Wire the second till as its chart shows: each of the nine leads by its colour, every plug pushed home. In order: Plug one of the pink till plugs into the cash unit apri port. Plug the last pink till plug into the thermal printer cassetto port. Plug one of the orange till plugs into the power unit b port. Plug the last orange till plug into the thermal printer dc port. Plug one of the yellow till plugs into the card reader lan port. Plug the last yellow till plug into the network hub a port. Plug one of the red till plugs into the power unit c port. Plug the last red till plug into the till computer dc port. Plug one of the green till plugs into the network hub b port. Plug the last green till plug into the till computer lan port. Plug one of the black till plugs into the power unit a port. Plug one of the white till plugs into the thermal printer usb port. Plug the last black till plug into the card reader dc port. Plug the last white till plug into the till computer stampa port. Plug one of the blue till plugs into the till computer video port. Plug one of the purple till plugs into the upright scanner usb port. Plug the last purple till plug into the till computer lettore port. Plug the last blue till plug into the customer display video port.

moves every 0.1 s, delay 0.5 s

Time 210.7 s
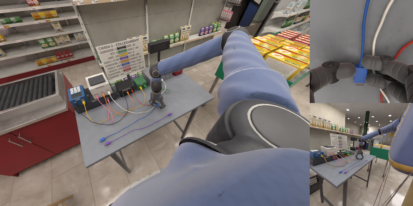C550 R503694399504600508418499557011t500480658i515509660m485518660e594556392 E464550

R533487541500479501500
R538494547501477501500e532497482
R539497549501476502500e529499483
R539497549500475502500e524500485
R540498549500475502500e519501488
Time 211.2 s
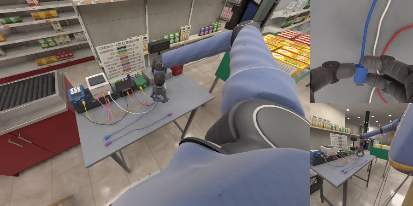C550 R509681408501600508408498540011t500480658i515509660m485518660e606550387 E464550

R538499550501475502500e510501493
R531501553501475501500e496500503
R519502556501476501500e480500513
R504506554500478501500e466502522
R492508548500480501500e457502526
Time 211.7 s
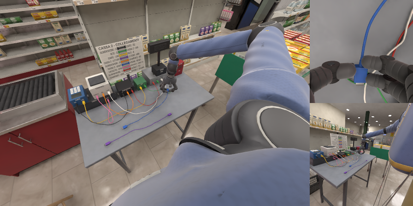C550 R529679435494600506400494496011t500480658i515509660m485518660e619549378 E464550

R485507538501486500500
R483506530502492500500
R485505522
R489503515501499499500
R494500508
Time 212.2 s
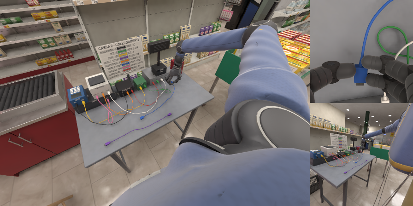C550 R537683464488599501411490455011t500480658i515509660m485518660e608549385 E464550

R497499501501500500500
hold
hold
hold
R495498503
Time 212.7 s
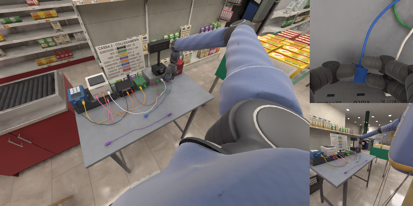C550 R531686475489599501415491448011t500480658i515509660m485518660e594550391 E464550

R491498508501501500500
R491498508
R494498505
R497497504
R498497503
